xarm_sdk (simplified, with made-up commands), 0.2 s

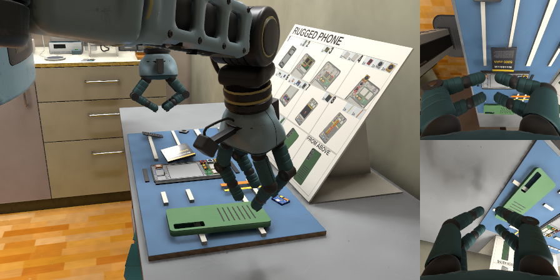R 452 -286 116, 17 10 -98, -50 87 0, 17, tips 18 -17 131, 19 17 131, -19 17 131, -19 -16 131. L 366 100 113, 0 -19 -98, 100 1 0, 12, tips 19 14 109, 19 -14 109, -19 -14 109, -19 14 109. Base. Camera 263 -749 384, 23 90 -36, 97 -24 2
right.set_servo_cartesian([451.8, -286.4, 115.7, 179.9, 11.3, -150.2])
right.set_gripper_position(131)
right.move_thumb(18.5, -16.8, 131.4)
right.move_index(18.6, 16.5, 131.1)
right.move_middle(-18.6, 16.9, 131.0)
right.move_ring(-18.6, -16.5, 131.2)
left.set_servo_cartesian([365.8, 99.6, 113.3, -180.0, 11.0, 90.4])
left.set_gripper_position(90)
left.move_thumb(18.6, 14.0, 108.9)
left.move_index(18.6, -14.0, 109.0)
left.move_middle(-18.6, -13.6, 108.9)
left.move_ring(-18.6, 13.8, 108.8)
base.move(0.0, 0.0, 0.0)

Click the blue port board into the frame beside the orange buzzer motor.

right.set_servo_cartesian([479.7, -254.0, 114.1, 179.6, 11.9, -152.2])
right.set_gripper_position(135)
right.move_thumb(18.5, -16.9, 131.3)
right.move_index(18.6, 17.1, 131.1)
right.move_middle(-18.6, 17.0, 130.9)
right.move_ring(-18.6, -17.1, 131.1)
left.set_servo_cartesian([376.8, 173.0, 116.0, -179.8, 10.7, 90.4])
left.move_index(18.6, -14.1, 108.9)
left.move_middle(-18.6, -13.8, 109.0)
left.move_ring(-18.6, 14.0, 108.9)
base.move(-0.1, 0.1, 0.0)
